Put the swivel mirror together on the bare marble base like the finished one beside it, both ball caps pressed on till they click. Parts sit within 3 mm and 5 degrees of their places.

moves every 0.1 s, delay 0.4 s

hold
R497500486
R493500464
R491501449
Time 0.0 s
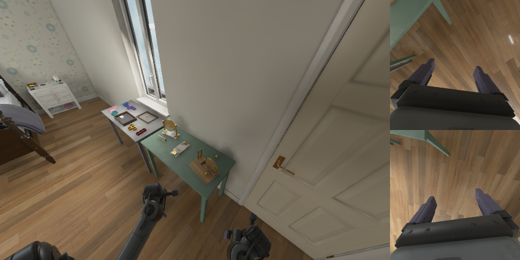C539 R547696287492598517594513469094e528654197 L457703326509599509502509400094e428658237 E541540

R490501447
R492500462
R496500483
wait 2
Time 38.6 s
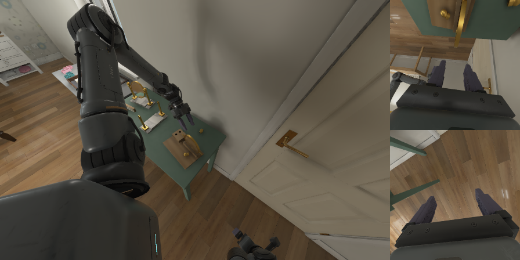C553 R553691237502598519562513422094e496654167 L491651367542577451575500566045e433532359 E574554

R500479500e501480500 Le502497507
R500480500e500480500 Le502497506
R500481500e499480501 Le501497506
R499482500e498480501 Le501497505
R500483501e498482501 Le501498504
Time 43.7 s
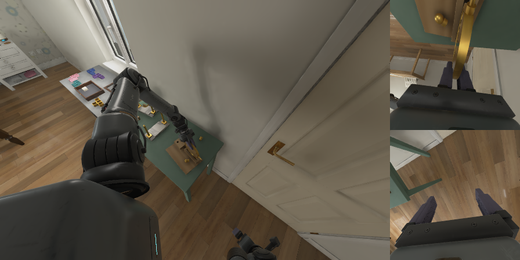C553 R553692237502598519562513422094e496654167 L496698361543578454573501568016e434578368 E574554

L460492535503474505500
L461492535504474504500
L460491536504474503500
L460491536503474502500
L460491536503474500500
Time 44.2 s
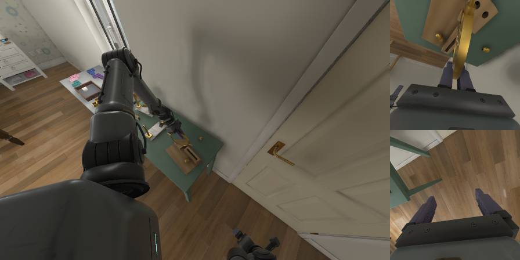C553 R553692237502598519562513422094e496654168 L475691379547586479536503593016e434559368 E574554

L460490536503474499500
L459490536503474498500
L459490536503475497500
L460491535504475496500
L460491535504475494500
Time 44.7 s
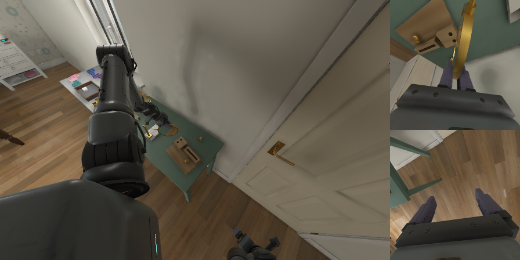C553 R553692237502598519562513422094e496654168 L453686399548587509486498599016e432555367 E574554

L459490535504475493500
L458491535504475492500
L461494533504477492500
L474507522503484494500
L487520511502492497500
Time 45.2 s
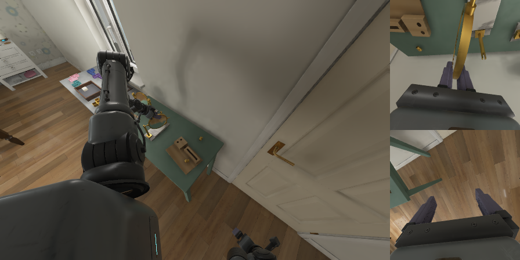C553 R553692237502598519562513422094e496654168 L431681419544582537441495581016e428559366 E574554

L495517503501497499500
L498505501500499500500
hold
hold
L499503500
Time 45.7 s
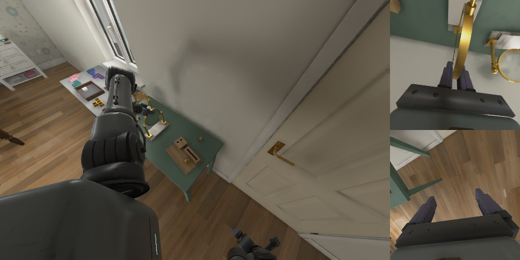C553 R553692237502598519562513422094e496654168 L417684431540574554420500560016e427574366 E574554

L498505500501500500500
L498504500
L499504501
L500504501
L500504500
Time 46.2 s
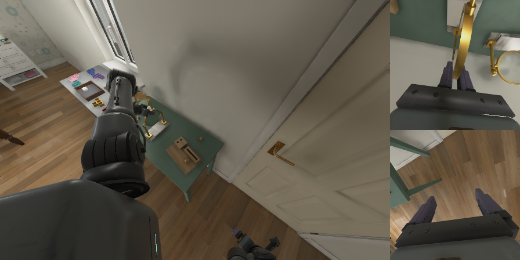C553 R553692237502598519562513422094e496654168 L416685431540574554420500560016e427576366 E574554

hold
hold
hold
hold
hold
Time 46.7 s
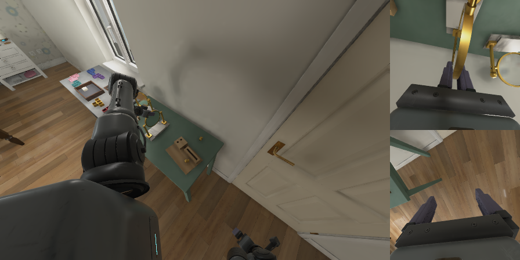C553 R553692237502598519562513422094e496654168 L416688431540574554420499560016e427580366 E574554

L499499501
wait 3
L500503500501500501500
L501507499502500503500
L502507498
L502505499
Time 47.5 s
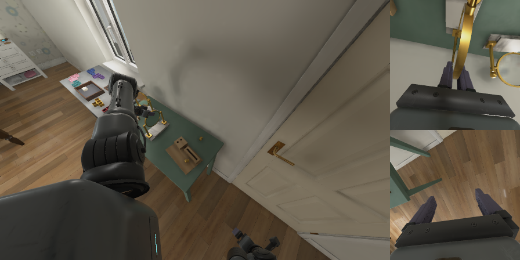C553 R553692237502598519562513422094e496654168 L416688431540574554420499560016e427580366 E574554

L501504500
L500504500
L499502501
L498501501500500500516
L498501501
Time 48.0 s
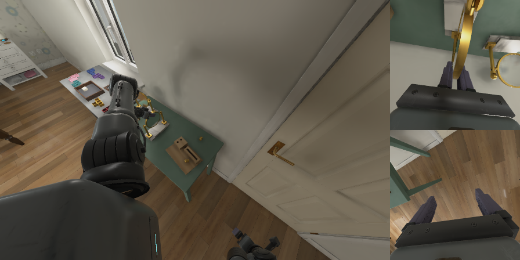C553 R553692237502598519562513422094e496654168 L416691431538574556420496560016e427581366 E574554

hold
hold
hold
hold
hold
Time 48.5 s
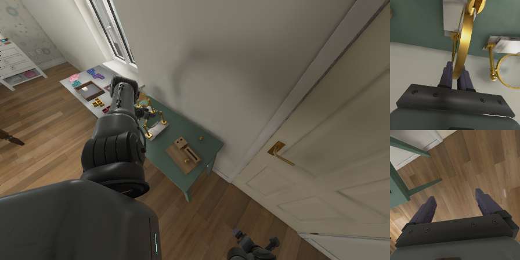C553 R553692237502598519562513422094e496654168 L416692431538574556420496560016e427583365 E574554

hold
L501500499
hold
L500501500
hold
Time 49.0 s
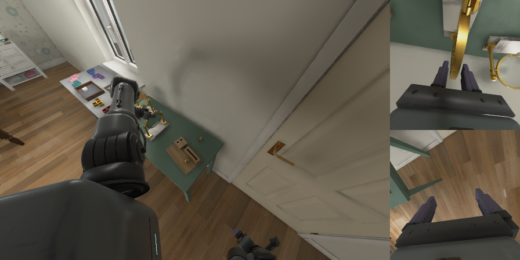C553 R553692237502598519562513422094e496654168 L416693431538574556420496560032e427583365 E574554

hold
L493485489
L487472478501502501503
L492470474505511506500
L504477472508520510507
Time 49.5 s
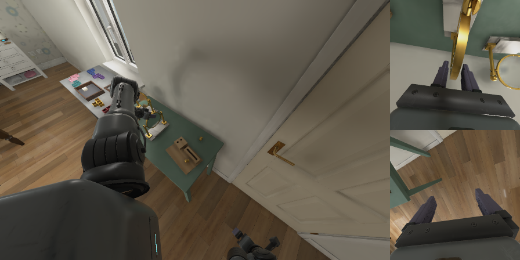C553 R553692237502598519562513422094e496654167 L416693431538574556420496560032e427583365 E574554

L512483473510526513500
L515487475511529514506
L516488477512529514500
L517489477513529513503
L517491477514529513500
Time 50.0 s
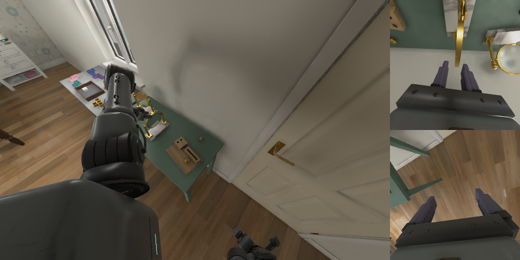C553 R553692237502598519562513422094e496654167 L413682422539574555428488568032e427571366 E574554

L517494477515529513503
L518497477515529512500
L518500477515529512500
L519504477516529511500
L520509477517529511500
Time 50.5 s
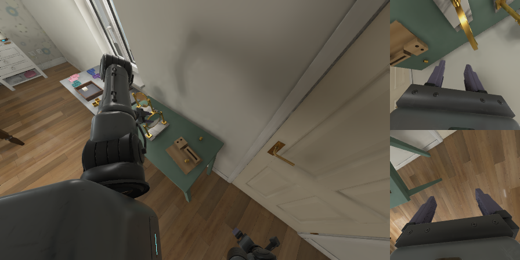C553 R553692237502598519562513422094e496654167 L422675407548573548484454587047e428563366 E574554

L521516476517529510500
L522521475517529510503
L523525475518528510500
L524528476519528509500
L524529476519528508500
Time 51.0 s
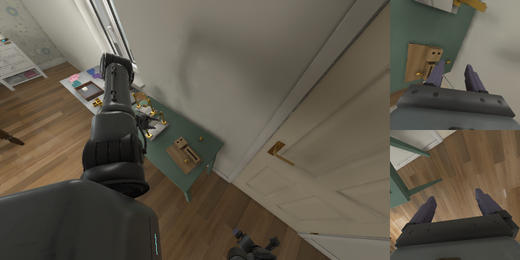C553 R553692237502598519562513422094e496654167 L433676394557572541541433562050e428563367 E574554

L524529475519528507500
L524529476520527507500
L524529476521527507500
L524529476521527506500
L524528475521527506500
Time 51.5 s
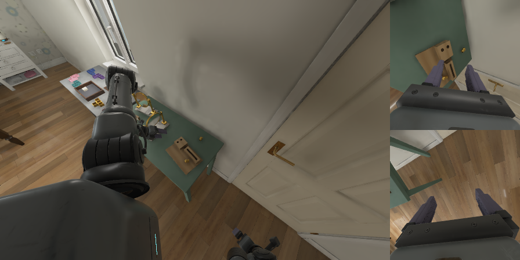C553 R553692237502598519562513422094e496654167 L446690380564570532572431506053e427574366 E574554

L523528475522526505500
L523529476522526504500e508533492
L523529476522526504500
L524528476523526503500
L523528475524525503500
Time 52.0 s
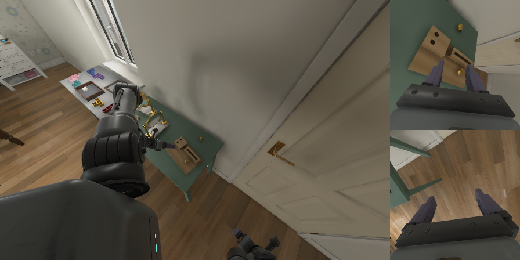C553 R553692237502598519562513422094e496654167 L459706367571567524566450443053e428591364 E574554

L522527477522523502500
L513516486513514501500
L504505496505505501500
hold
hold
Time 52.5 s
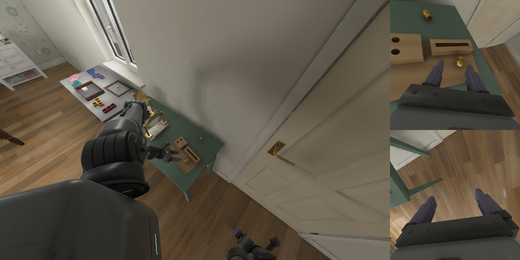C553 R553691237502598519562513422094e496654167 L471721354576563516533484407053e432609358 E574554

L510508503499499500500
L519517506499498500500
L522517505
L517514503500499500500
L509508502
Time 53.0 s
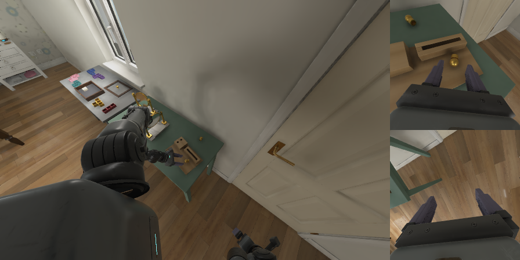C553 R553691237502598519562513422094e496654167 L476726349578562513516501401053e434613356 E574554

hold
L500500500
L500500500500500500460
L500500500500500500460
L500500500500500500460
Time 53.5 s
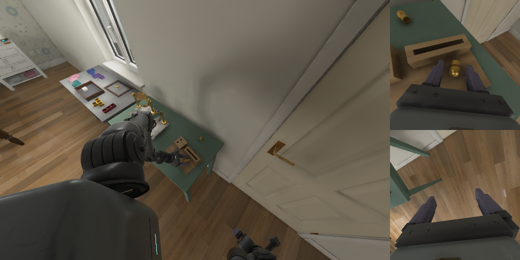C553 R553691237502598519562513422094e496654167 L484734352578561514518500402053e437619353 E574554

L500500500500500500460
L500500500500500500467
hold
hold
hold
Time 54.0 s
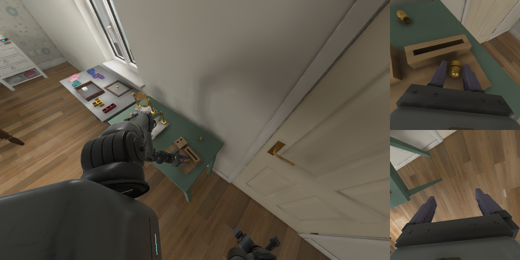C553 R553691237502598519562513422094e496654167 L485734352578561514518500402040e437619353 E574554

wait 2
L498482503497498500500
L496465507493494501500
L490467518485487501500
L486478524478480500500
L484484526475477500500
L484485527476476501500
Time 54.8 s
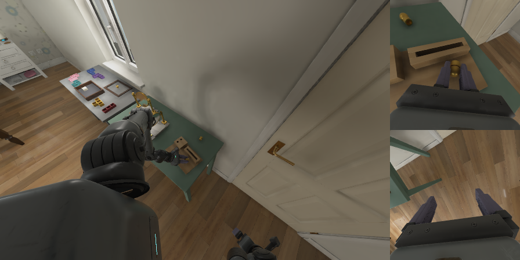C553 R553691237502598519562513422094e496654168 L484729352577562515521497402025e436616355 E574554

L484485528477476501500
L484485527477475501500
L484485527477474500500
L484484528478474500500
L484484527479473500500
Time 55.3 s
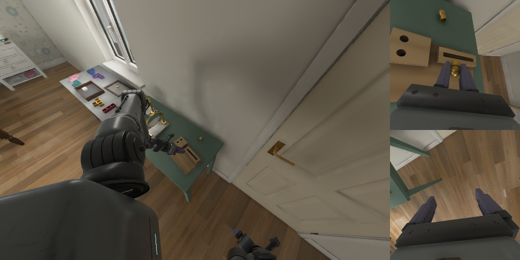C553 R553691237502598519562513422094e496654167 L476717366569570517557461427025e432597363 E574554

L484485527479472501500
L483485527480472500500
L484485528481472500500
L483486528482471500500
L483487529483470500500
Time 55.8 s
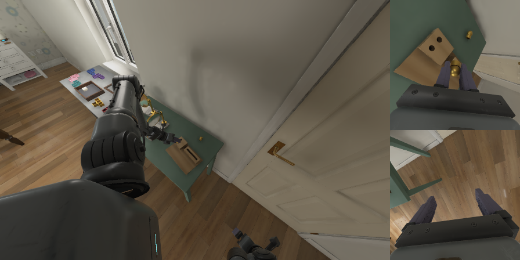C553 R553691237502598519562513422094e496654167 L467709381560578518580442485025e430581367 E574554

L483488528483470499500
L483489529483470499500
L482490529484470500500
L482491529485469500500e495491498
L483493530486468499500
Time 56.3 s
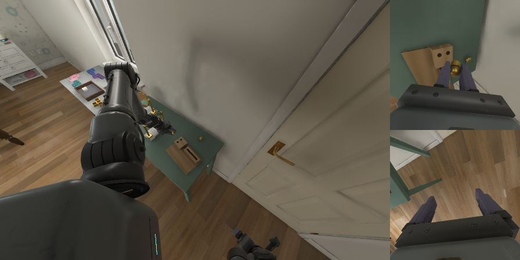C553 R553691237502598519562513422094e496654167 L458701397550584520570447548025e429569367 E574554

L482494530486468499500
L481495530487469500500
L482494531488468499500
L482495530489467499500
L481495530490467500500
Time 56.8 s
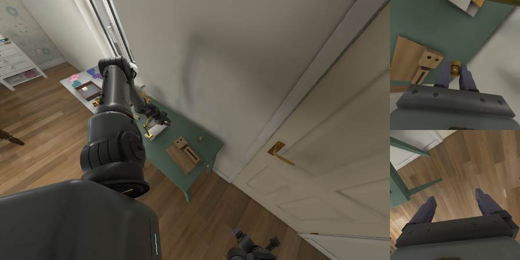C553 R553692237502598519562513422094e496654168 L450696412540589521532465588025e428565367 E574554

L482495530491467499500
L482495530492467499500
L482494530492467499500
L482496530493467499500
L484503526495472499500
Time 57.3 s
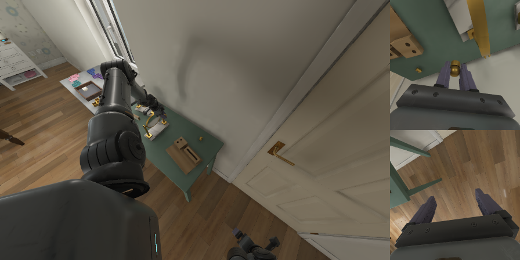C553 R553692237502598519562513422094e496654168 L439693428528594521472487595025e428567367 E574554

L488510519497478500500
L494509509498488500500
L498503503500496500500
hold
hold
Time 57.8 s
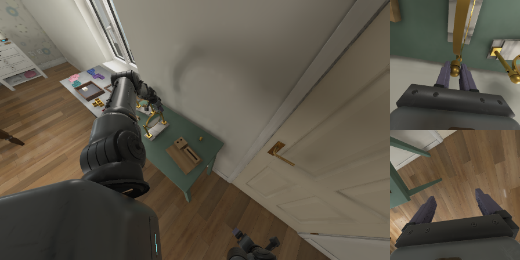C553 R553692237502598519562513422094e496654167 L430692445517596521423500563025e431578367 E574554

L500501499499499499500
L499503499499498499500
L499504499
L500503500
L499502498501500500500
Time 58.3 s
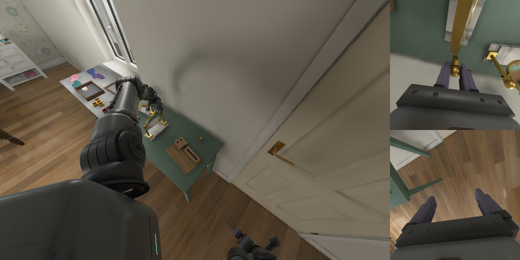C553 R553692237502598519562513422094e496654168 L428694447515596522416501554025e433583367 E574554

L498502496502500498500
L497503495507500495500
L497503496512500492500
L499505497514500491500
L500506498513500491500
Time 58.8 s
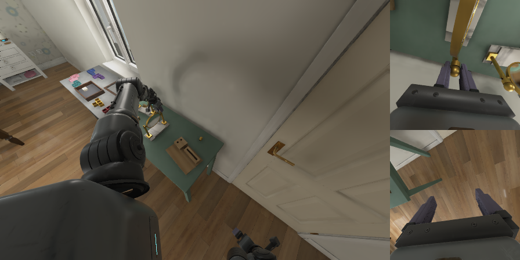C553 R553692237502598519562513422094e496654167 L428695447516596523415501553025e432584367 E574554

L500508498508500494500
L500510497
L501511496
hold
hold
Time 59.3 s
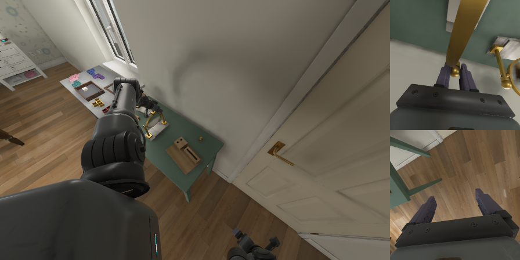C553 R553692237502598519562513422094e496654167 L427695446529586542415503553025e429584366 E574554

L500506495
L500502496
L501499498496500503500
L501497500494500504500
L501496503492500506500
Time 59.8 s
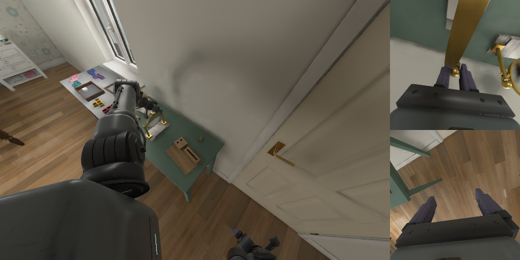C553 R553692238502598519562513422094e496654167 L427695446531584545415503553025e429586365 E574554

L501497504489500508500
L502498503486500509500
L502498502487500509500
L501498501492500506500
hold
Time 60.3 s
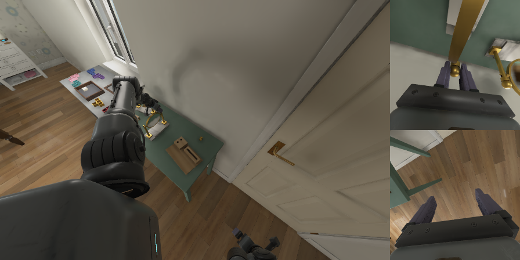C553 R553692237502598519562513422094e496654167 L427694446524590535415502553025e430582366 E574554

hold
hold
hold
hold
L500500500
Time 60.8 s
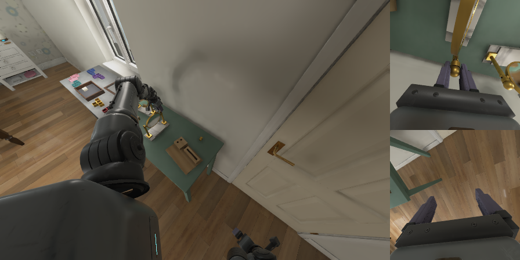C553 R553692237502598519562513422094e496654167 L428694447514597521415501553025e432583367 E574554

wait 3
L501502500500501500500
L501504499500503501500
L501504499
L500503499
L498502498501500499500
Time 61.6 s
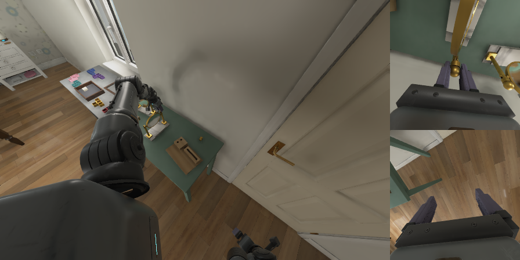C553 R553692237502598519562513422094e496654168 L428694447515597521415501553025e432583367 E574554

L498501496503500498500
L497501497508500495500
L498502498512500492500
L499503498514500490500
L500503499514500490500
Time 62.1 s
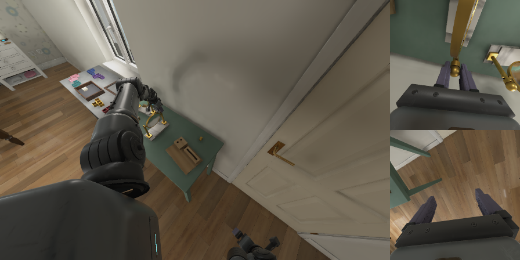C553 R553692237502598519562513422094e496654167 L428695446515597521416501555025e432584367 E574554

L500505499508500494500
L500505499
L501503500
L500503499500500500500
hold
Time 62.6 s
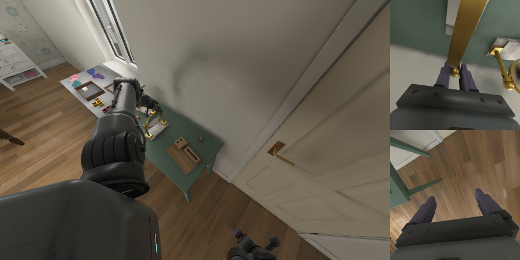C553 R553692237502598519562513422094e496654168 L427697445528587541417501555025e429584366 E574554

hold
L500508497
L500512496
L500516493
L501519490
